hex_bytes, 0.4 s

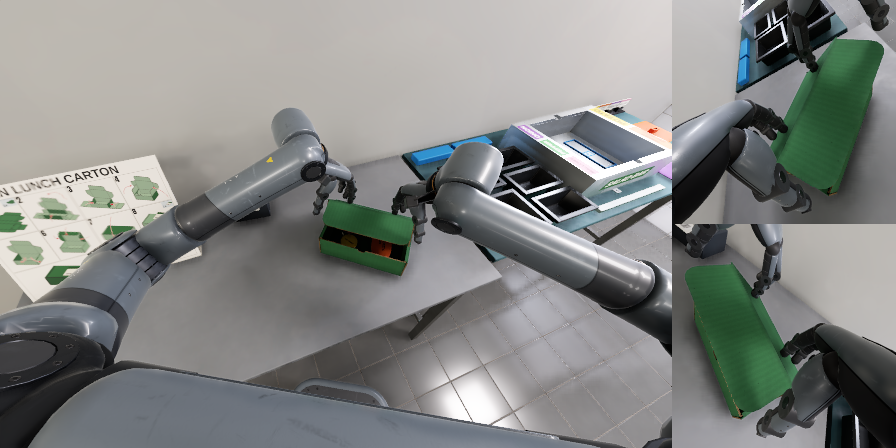R 171 450 356, 4 99 -15, -23 15 96, 85, tips 17 -5 123, 28 96 125, 6 98 124, -17 98 121. L -7 452 421, -13 99 -11, -78 -17 -60, 85, tips 17 5 124, 28 -96 125, 6 -98 125, -17 -98 122. Base. Head 8 52. Camera 1444, 0 79 61, 100 0 0

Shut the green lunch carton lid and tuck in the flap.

8B78A684A86487DAA11D18008008008008008008008008008008008008B276084878B8615521BA8008008007FC7EC7FF800800800800800800800800800800800
